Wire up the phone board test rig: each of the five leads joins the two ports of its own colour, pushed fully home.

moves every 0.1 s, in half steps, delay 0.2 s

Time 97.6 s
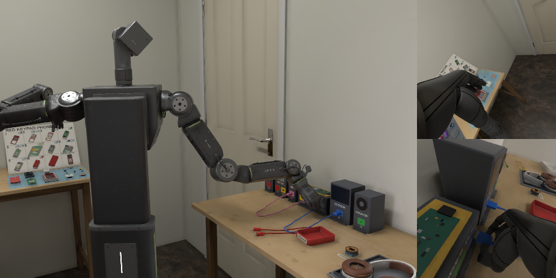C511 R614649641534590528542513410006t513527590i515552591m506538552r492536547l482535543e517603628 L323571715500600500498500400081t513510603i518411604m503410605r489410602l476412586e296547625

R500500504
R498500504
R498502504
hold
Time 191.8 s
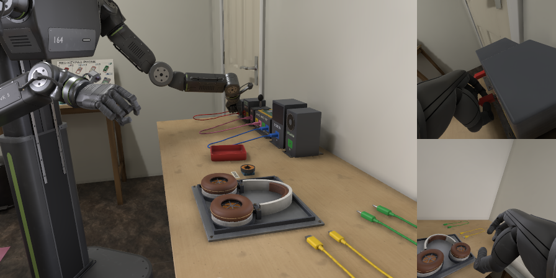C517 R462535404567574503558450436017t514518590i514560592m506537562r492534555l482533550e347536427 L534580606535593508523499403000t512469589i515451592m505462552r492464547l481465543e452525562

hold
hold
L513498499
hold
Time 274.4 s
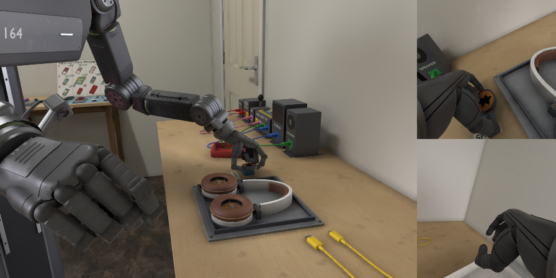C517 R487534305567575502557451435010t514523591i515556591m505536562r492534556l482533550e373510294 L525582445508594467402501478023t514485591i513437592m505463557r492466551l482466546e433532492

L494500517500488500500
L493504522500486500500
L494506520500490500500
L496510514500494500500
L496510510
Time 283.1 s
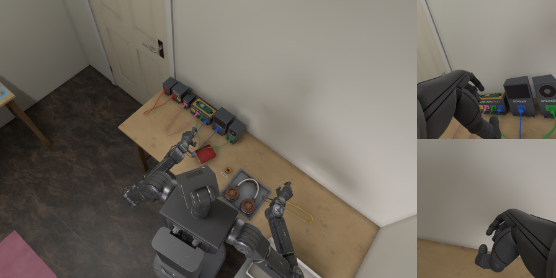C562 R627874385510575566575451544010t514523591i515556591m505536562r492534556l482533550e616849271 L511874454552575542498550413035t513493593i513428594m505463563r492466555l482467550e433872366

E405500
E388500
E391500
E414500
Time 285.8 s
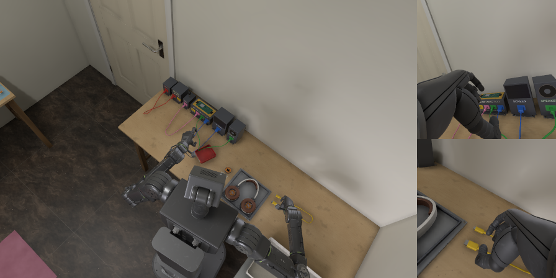C562 R631908370464592515552506585010t514523591i515556591m505536562r492534556l482533550e620845273 L511874454552575542498550413035t513493593i513428594m505463563r492466555l482467550e433872366

R531488498516494512500e507492504
R529488500515498508500e505494503
R523490500512500505500e504496501
R513492501e502496501
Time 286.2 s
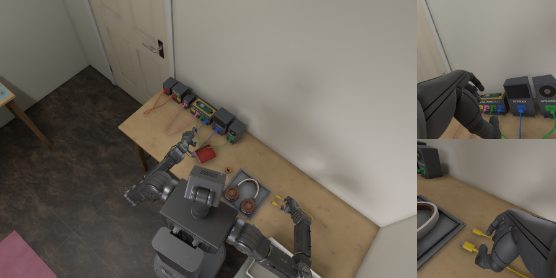C562 R636906370455587521547503588010t514523591i515556591m505536562r492534556l482533550e622843274 L511874454552575542498550413035t513493593i513428594m505463563r492466555l482467550e433872366

R504496499504500501500
hold
R498498499
hold
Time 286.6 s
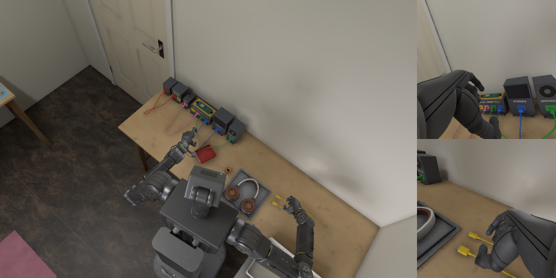C562 R638906370454586524547500588010t514523591i515556591m505536562r492534556l482533550e622843274 L511874454552575542498550413035t513493593i513428594m505463563r492466555l482467550e433872366

hold
R485510506t500497500i500503500
R471522514500502500500t499495500i499504500
R462536521500504500500
R462546521t500498500
R467556517499504498500
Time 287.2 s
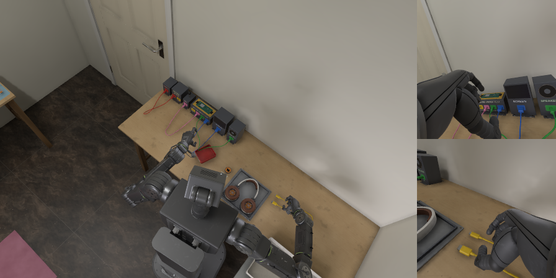C562 R635908371454586524548500588016t514520591i514559591m505536562r492534556l482533550e621846275 L511874454552575542498550413035t513493593i513428594m505463563r492466555l482467550e433872366

R476560511
R485556506
R490552503
R494540502
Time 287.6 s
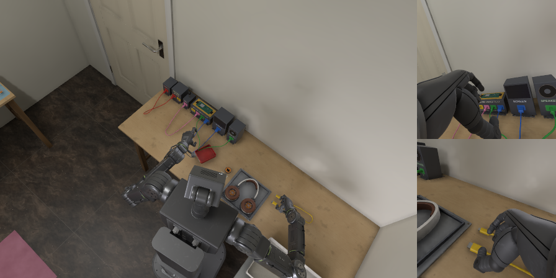C562 R630918375455586525550500587017t514519591i514560591m505536562r492534556l482533550e617853278 L511874454552575542498550413035t513493593i513428594m505463563r492466555l482467550e433872366

R498530499
R498518499
hold
R499502498500500500500
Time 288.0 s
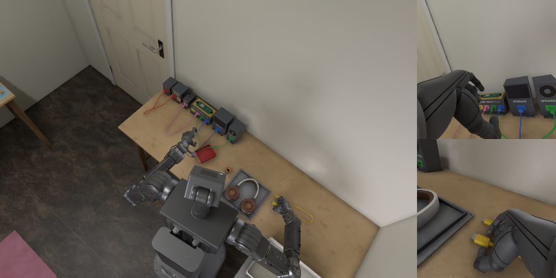C562 R630926375455586526550500587017t514519590i514560591m505536562r492534556l482533550e615856281 L511874454552575542498550413035t513493593i513428594m505463563r492466555l482467550e433872366

hold
hold
Rt499503500i500498501
R498502499t500505500i501496501
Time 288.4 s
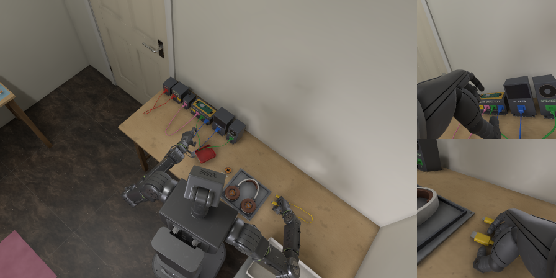C562 R630926375455586526550500587017t515519590i514560591m505536562r492534556l482533550e614857281 L511874454552575542498550413035t513493593i513428594m505463563r492466555l482467550e433872366

hold
Ri500495500
Ri500495500
Rt499502500
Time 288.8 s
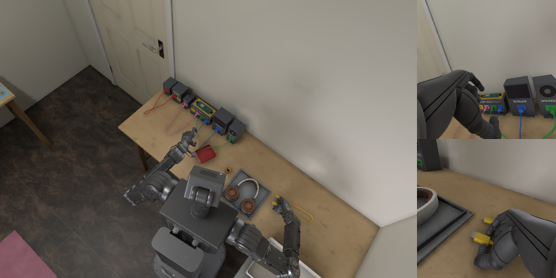C562 R630926375455586526550500587010t515523590i515555591m505536562r492534556l482533550e614857281 L511874454552575542498550413035t513493593i513428594m505463563r492466555l482467550e433872366

Rt499503500i500496500
Rt499503500i500496500
Rt499503500i500496500
Rt500504498i501495498r500500499
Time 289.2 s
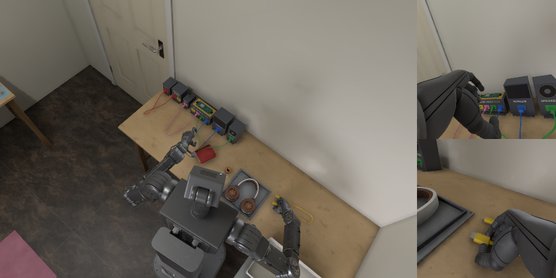C562 R630926375455586526550500587006t515525590i515551591m505536562r492534556l482533550e614857281 L511874454552575542498550413035t513493593i513428594m505463563r492466555l482467550e433872366

Rt501516492i503485491m500500498r500500498l500500498
Rt503526483i505477482m500500497r500500497l501500498
Rt504528481i506475480l501500498
Ri506475479m500500497r500500498l501501498
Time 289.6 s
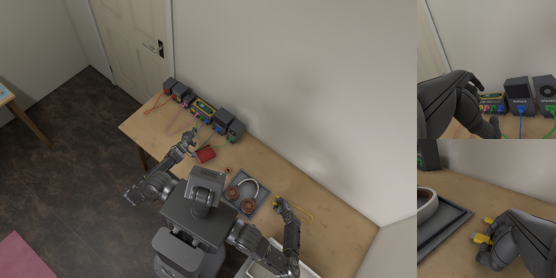C562 R630926375455586526550500587004t515527590i516550591m505536560r492534553l482533548e614857281 L511874454552575542498550413035t513493593i513428594m505463563r492466555l482467550e433872366

Rt504528480r500500498
Rm500500497r500500498l500500498
Rr500500498l500500498
hold
Rt504527479m500500498r500500498l500500498
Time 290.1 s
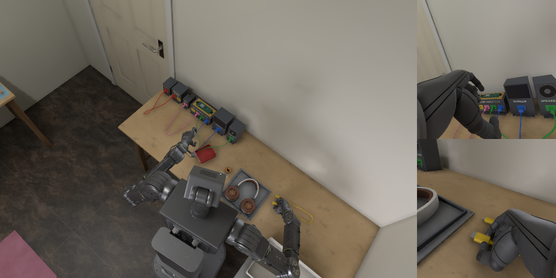C562 R629926375455586526550500587003t515528590i515550591m505536556r492534551l482533545e614857281 L511874454552575542498550413035t513493593i513428594m505463563r492466555l482467550e433872366

hold
R500500500
R500494500m500501498r500501498l500501499
R500484500
R498468501t504525481i507475479
R498454499t503521485i505478483m500501498r500501499l500501499
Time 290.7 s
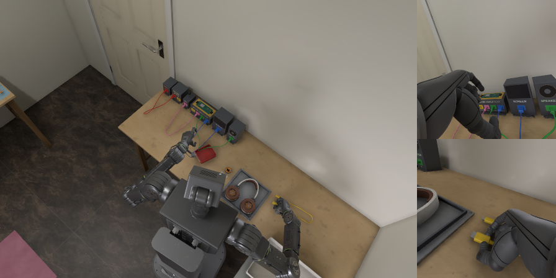C562 R630925375455586525550500587003t515528590i515551592m505537553r492534548l482534543e615856280 L511874454552575542498550413035t513493593i513428594m505463563r492466555l482467550e433872366

R498448499t502517489i504481488r500501498
R498450499t501514491i503485490l500501499
R498466499t501514492i503485491r499501499
Rt501513493i502486492m500500501r499501500
